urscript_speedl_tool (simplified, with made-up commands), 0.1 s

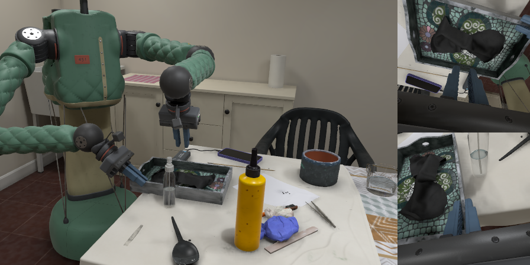R -159 474 939, 79 57 -20, -24 0 -97, 7. L -40 362 978, 8 94 33, -97 0 23, 16. Camera 514, 1 32 95, 100 -3 0

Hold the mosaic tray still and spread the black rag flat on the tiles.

right: speedl(in_tool([0.002, -0.005, 0.006, 0.00, 0.00, 0.00]), a=5)
right: rq_move(245)
left: speedl(in_tool([-0.037, 0.000, 0.169, 0.01, 0.54, -0.01]), a=5)
left: rq_move(158)
